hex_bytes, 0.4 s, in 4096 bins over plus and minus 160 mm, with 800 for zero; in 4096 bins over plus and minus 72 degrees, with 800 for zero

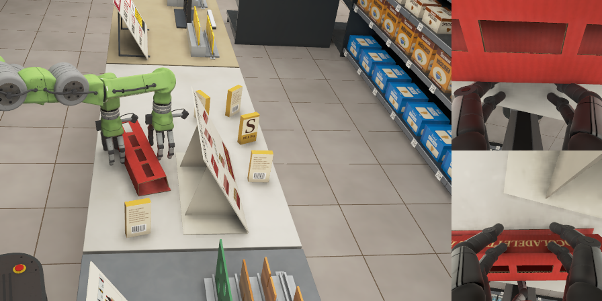R -126 1003 1501, -1 100 0, 39 1 -92, 72, tips 19 -44 146, 18 44 147, -18 44 147, -18 -43 147. L -284 1044 1509, 5 100 1, 39 -1 -92, 72, tips 18 45 146, 18 -42 147, -18 -44 146, -18 44 146. Base. Camera 1864, 5 55 83, 100 -9 0

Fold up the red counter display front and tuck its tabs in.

8018018078008008006DB8008008008008008008008008008007FA80D80680A7FC8008008006FC8007EA8098007EC7FB800800800800800800800800800
